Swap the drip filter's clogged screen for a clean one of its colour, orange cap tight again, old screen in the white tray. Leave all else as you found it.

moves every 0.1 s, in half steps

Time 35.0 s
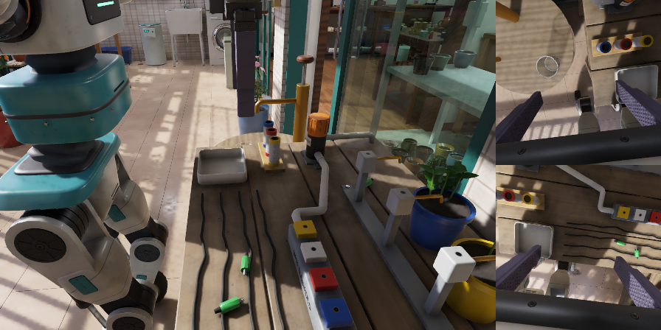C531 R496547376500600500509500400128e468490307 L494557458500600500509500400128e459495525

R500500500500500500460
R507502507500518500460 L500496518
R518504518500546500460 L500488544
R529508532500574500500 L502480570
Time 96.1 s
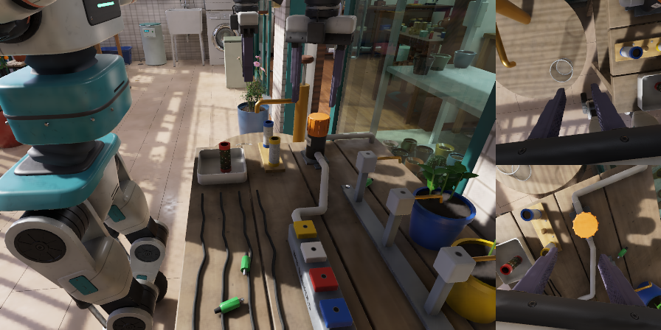C531 R533562414501600500592499462072e484483358 L498564474500600500509500400044e452499534

R444486419500474502500
R456492436498478502500
R468494455498486502500
R484498475498492502500
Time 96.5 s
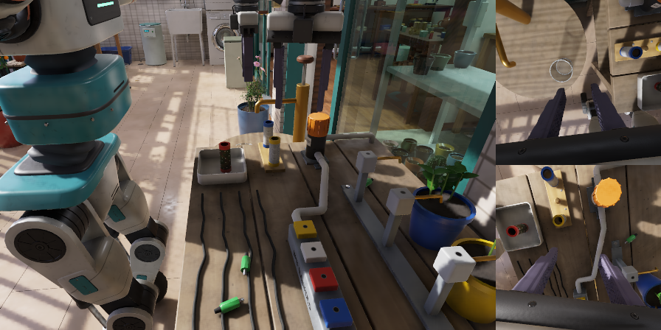C531 R524560400501600500597499476072e480477340 L498564474500600500509500400044e452499534

hold
hold
hold
hold
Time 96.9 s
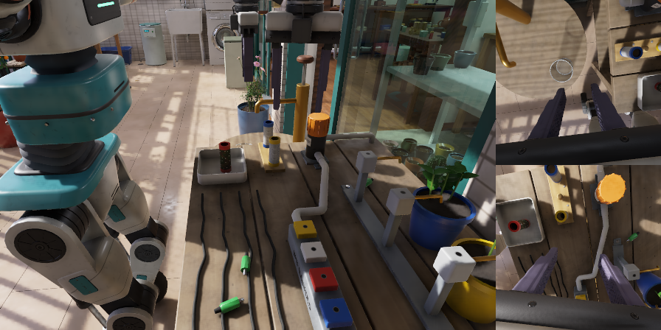C531 R523560399500600500597500478072e480477340 L498564474500600500509500400044e452499534

hold
hold
hold
hold
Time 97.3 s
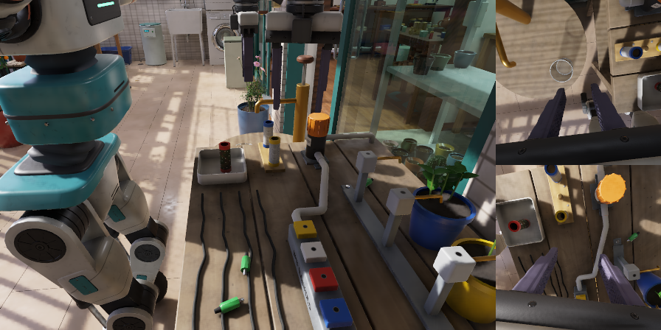C531 R523560399500600500597500478072e480477340 L498564474500600500509500400044e452499534

hold
hold
hold
hold
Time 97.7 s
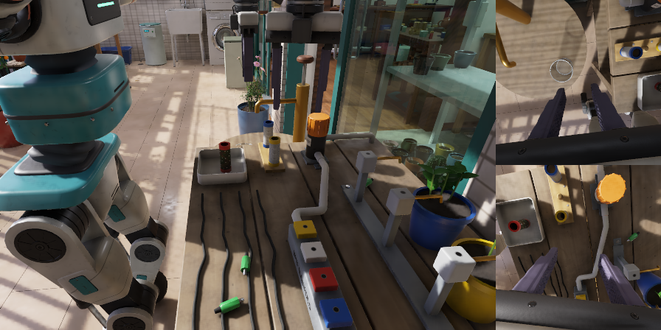C531 R523560399500600500597500478072e480477340 L498564474500600500509500400044e452499534

done
